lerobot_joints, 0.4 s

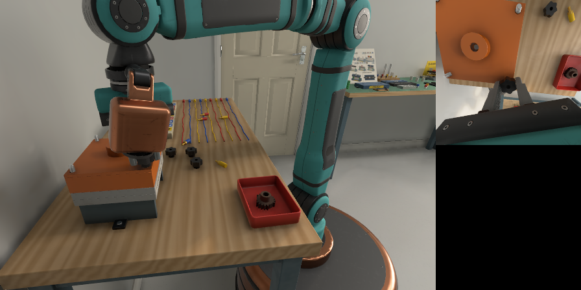R joints -44 -4 97 0 87 -81, 461 386 144, 0 0 -100, -81 -58 0, 30. Camera 273 731 349, 14 -88 -45, -99 -15 -1
{"j1.pos": -44.0, "j2.pos": -4.1, "j3.pos": 97.4, "j4.pos": -0.1, "j5.pos": 86.5, "j6.pos": -81.5, "grip.pos": 27}

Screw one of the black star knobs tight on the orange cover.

{"j1.pos": -44.1, "j2.pos": -4.0, "j3.pos": 97.2, "j4.pos": -0.1, "j5.pos": 86.8, "j6.pos": -18.4, "grip.pos": 0}
